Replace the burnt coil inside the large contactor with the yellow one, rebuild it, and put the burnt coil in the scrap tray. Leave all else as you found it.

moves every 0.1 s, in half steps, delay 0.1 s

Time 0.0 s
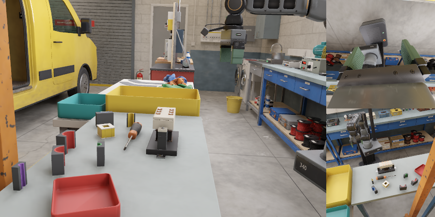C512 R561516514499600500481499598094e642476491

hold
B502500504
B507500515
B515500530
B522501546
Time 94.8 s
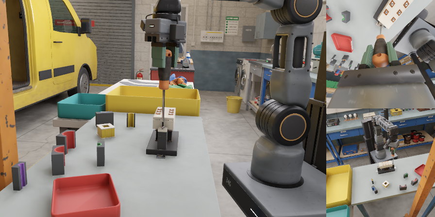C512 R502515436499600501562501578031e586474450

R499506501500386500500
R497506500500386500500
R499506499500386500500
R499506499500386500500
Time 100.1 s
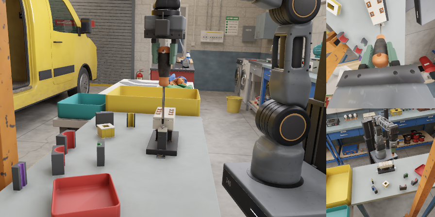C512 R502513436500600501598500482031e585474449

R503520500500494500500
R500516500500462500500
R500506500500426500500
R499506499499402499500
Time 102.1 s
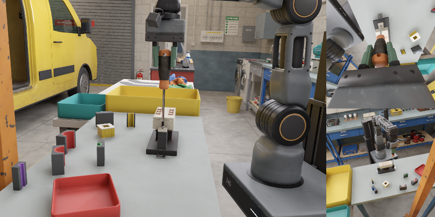C512 R502515436500600498400500497031e585474450

R500504500500386500500
R500504500499386499500
R500504500499386499500
R500504500499394499500
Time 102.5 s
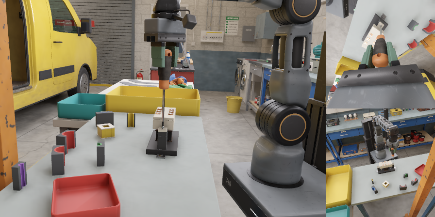C512 R502515436501600499434500425031e585474449

R500504500500408500500
R500504500500442500500
hold
hold
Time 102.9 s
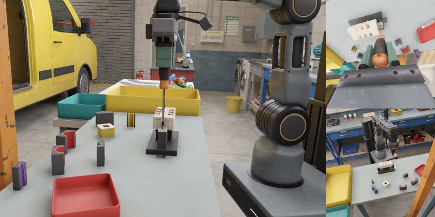C512 R503515436501600500493500400031e585474449

hold
R500492500
R500482500499504499500
R500482500500526500500
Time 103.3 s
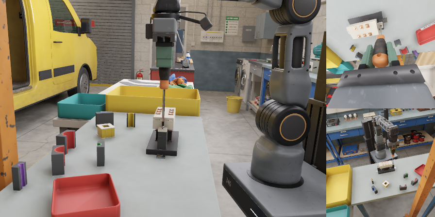C512 R502514436501600500492500400031e585474449

R500492500500552500500
R499498499500580500500
R499500499500598500500
R500500500501590499500
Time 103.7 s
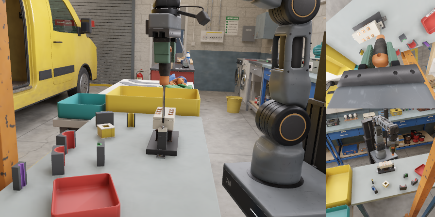C512 R502512436501600499459500409031e585474449

R499498501501570499500
R493492504499542499500
R483488509496520499500
R470490516490516499500
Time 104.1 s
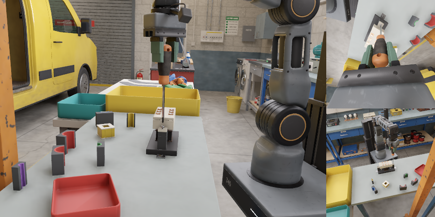C512 R501511437502600498418500443031e583474449

R458498523484522496500
R451508530480526494500
R449516531480528494500
R452520531480528494500
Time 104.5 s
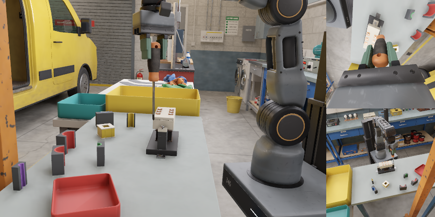C512 R492512442503599485410497457031e573475450

R452522531480528494500
R452524531480528494500
R458524531480528494500
R465532530480528494500
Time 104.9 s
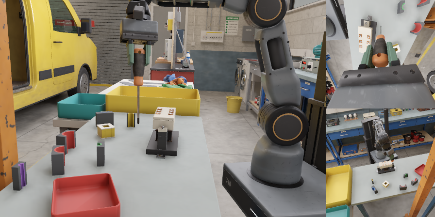C512 R484516448503596472403496475031e566477452

R472542528480528494500
R486558526480528494500
R500568523482526496500
R507564518484520496500
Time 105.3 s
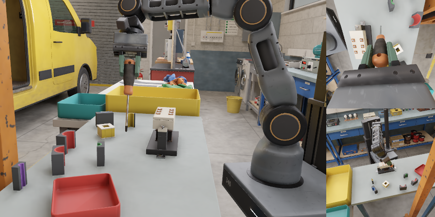C512 R478525454500591458400498496031e560479456

R506552514489514497500
R503538508494508497500
R503528506500504500500
R501526513508500500500
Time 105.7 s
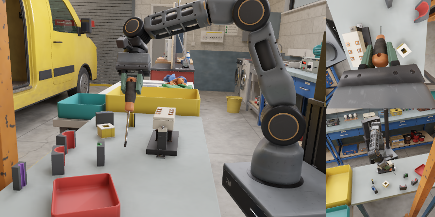C512 R479537457496586450400500508031e560479458

R502528527517500500500
R503534542525500497500
R503546551535500496500
R504554555537500497500
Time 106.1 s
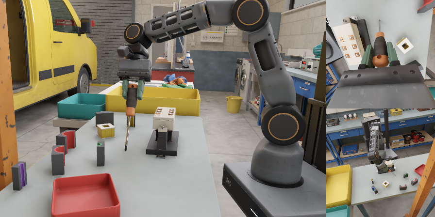C512 R479542463497591458400500508032e560479458

R504562555537500497500
R504568552534500497500
R503570545530498498500
R503566537525500500500
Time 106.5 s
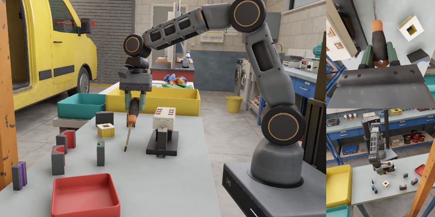C512 R480555474499598481400500508032e558480459

R502562527521500499500
R501556518516500499500
R501550513511500500500
R500538508508500500500
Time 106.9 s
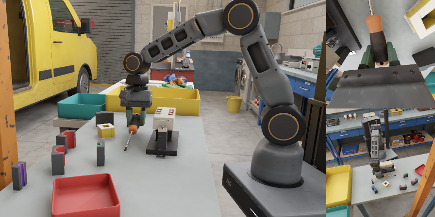C512 R481568480500600495400500508032e554482460

R500528506508500500500
R500516503
hold
hold
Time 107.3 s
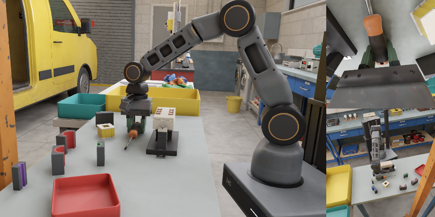C512 R481574481499600499400499508031e552483460

R500506500501500499540
hold
hold
hold
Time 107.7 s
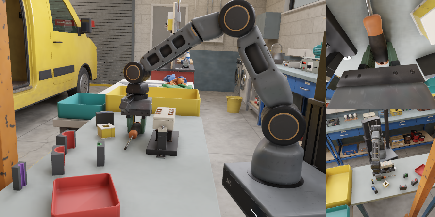C512 R481574481500600499400500508031e552483460

hold
hold
hold
hold
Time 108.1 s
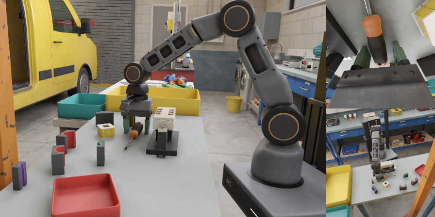C512 R481574481500600499400500508062e552483460

hold
hold
R499496499
R499486499
R500470500
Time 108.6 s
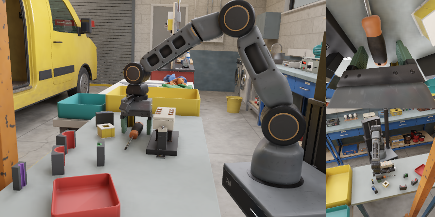C512 R481574481500600499400500508071e552483460

R500452500
R499432501
R500412500
R506402494
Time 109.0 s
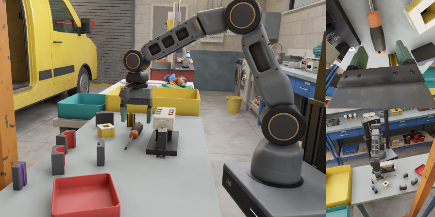C512 R481562481500600499400500508071e555481459

R514404486
R528420469
R545442452
R558464439501498499500
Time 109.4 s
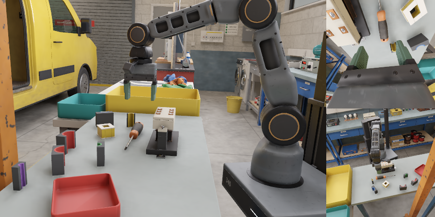C512 R485543476500600499400500508071e564478456

R566484430
R565500429
R559510438
R545528452499498499500
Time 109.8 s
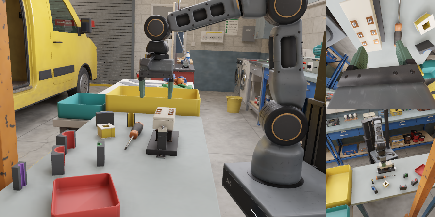C512 R500541460500600500400500507071e582474450

R527550470
R513562484
R506560494
R501548499
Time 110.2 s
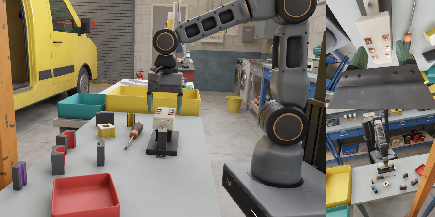C512 R503551456500600500400500506071e584474450

R500534500
R500520500
hold
hold
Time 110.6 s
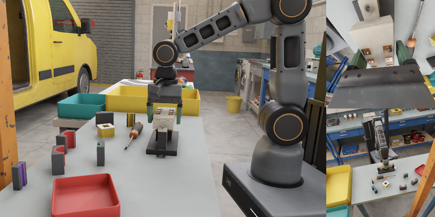C512 R504557456500600500400500506071e581474450

hold
R500500500500500500460
R500500500500500500460
R500500500500500500460
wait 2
R499500501500500500460
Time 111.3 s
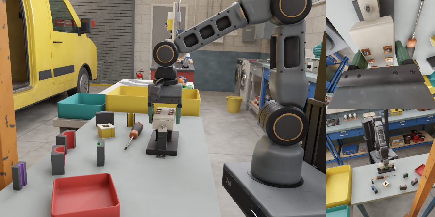C512 R504557456500600500400500506063e581474450

R499500501500500500490
R500500500500500500490
R500496500500500500490
R500490500
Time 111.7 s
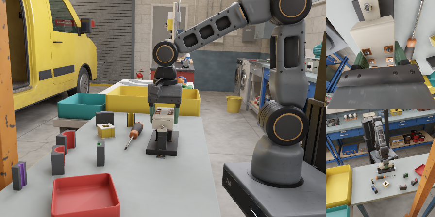C512 R503557456500600500400500506057e581474450

R500484500
R500484500
R500488500
hold
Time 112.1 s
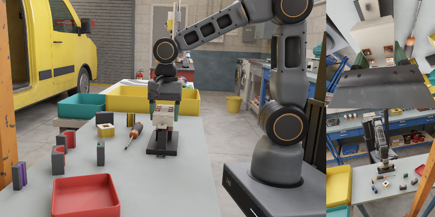C512 R504555456500600500400500506057e582474450

hold
hold
R500488500
R500474500
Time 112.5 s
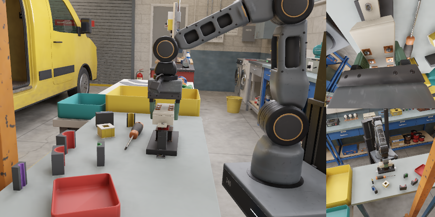C512 R504554456500600500400500506057e582474450

R500458506
R500452517
R502462538
R503484559
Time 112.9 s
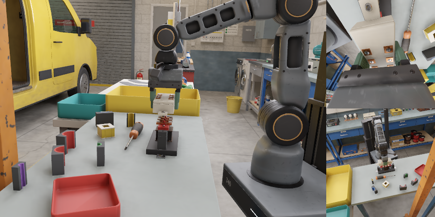C512 R504546459500600500400500506057e585474450

R503500582
R505508598
R505510603
R505510603501500501500
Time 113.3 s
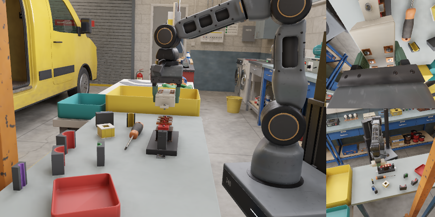C512 R505546479500600499400500506057e582474452

R505512606
R505512606
R505514603
R503518596
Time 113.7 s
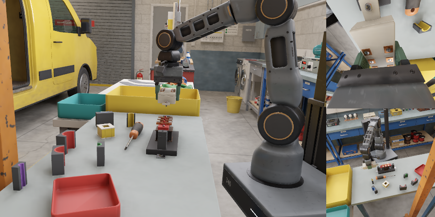C512 R506548499500600499400500506057e577475456

R503534576
R502552552
R500572525
R500584508
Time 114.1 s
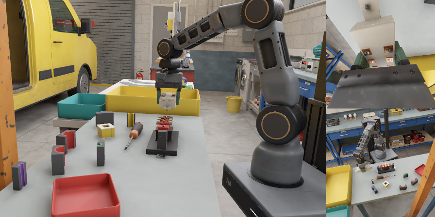C512 R507557513500600500400500506057e570477464

R500574500
R501554499
R500536497
R499524499
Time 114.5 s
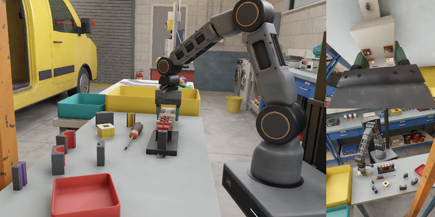C512 R507571514500600500400500506057e565479468

R500512500
hold
hold
hold
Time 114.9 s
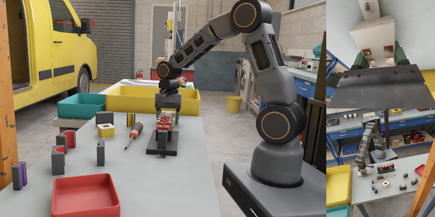C512 R507574514500600500400500506057e564480469

R500500500500500500515
hold
hold
hold
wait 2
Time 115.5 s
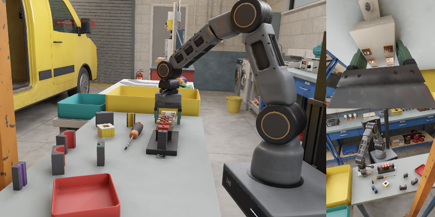C512 R507574514500600500400500506072e564480469

hold
R500490500
R500476500
R499452499
R499432499
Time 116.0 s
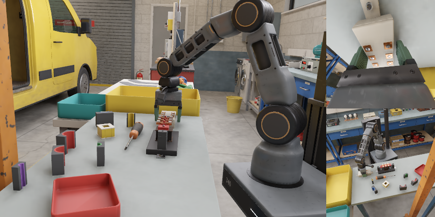C512 R507570514500600500400500506072e564479468

R499412496
R499402487
R498414465
R498438439
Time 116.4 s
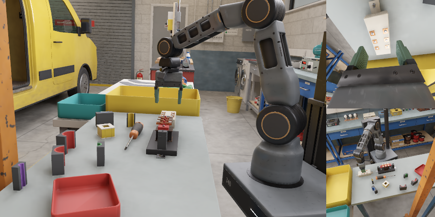C512 R507550510500600500400500506072e572476461

R497466412
R495486397
R495498388
R495500388
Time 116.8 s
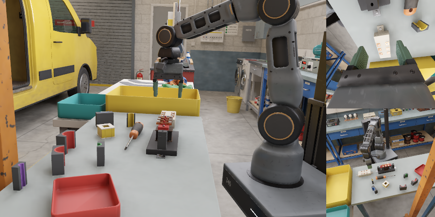C512 R505545490500600501400500506072e579474454

R497502387
R497502387
R494502387
R492502388
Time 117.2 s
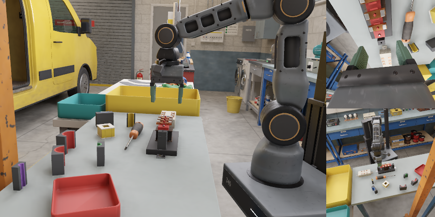C512 R505545469500600501400500506072e584474451

R495502391
R495506400
R495520422
R497538449
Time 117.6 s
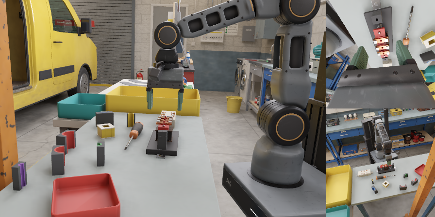C512 R503546447500600500400500506072e585474450

R498554476
R500562492
R499550499
R500532500
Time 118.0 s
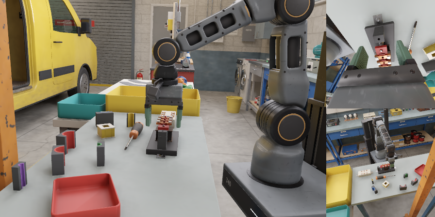C512 R503558442500600500400500506072e580474449

R500514500
R500504500
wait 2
R500500500500500500460
R500500500500500500460
R500500500500500500460
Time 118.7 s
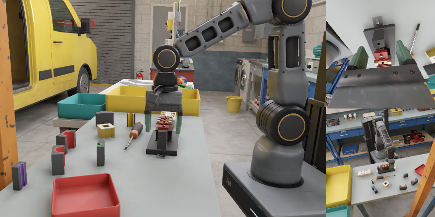C512 R503560442500600500400500506072e579474449

R500500500500500500460
R500500500500500500460
R500500500500500500460
R500500500500500500460
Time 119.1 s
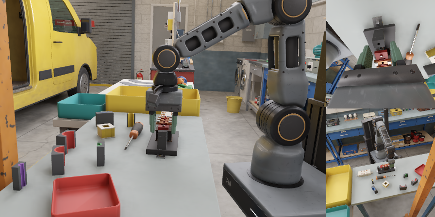C512 R503560442500600500400500506037e579474449

R500500500500500500467
hold
hold
R500496500
R500488500
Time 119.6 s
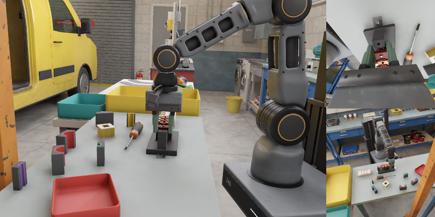C512 R503560442500600500400500506030e579474449

R499476501
R499464501
R499456499
R497454492
